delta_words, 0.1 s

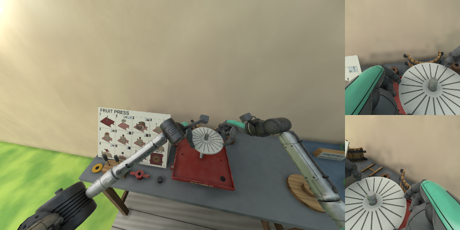R 227 414 373, -45 89 -3, -7 0 100, 42, tips 11 8 124, 13 86 125, 6 44 72, -9 41 64, -21 39 58. L 92 412 363, 46 89 5, 11 0 -99, 42, tips 10 -8 124, 14 -87 125, 6 -44 72, -10 -41 64, -22 -39 58. Base. Camera 624, 0 60 80, 100 0 0

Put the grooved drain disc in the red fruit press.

R left 2 down 44 near 1 tipaway 0 open 1t505499500i502500500m500500501r500500501l500500500 L right 3 down 43 near 1 tipaway 0 close 1t505500501i501500500m500500500r500500499l500500500 B500500500
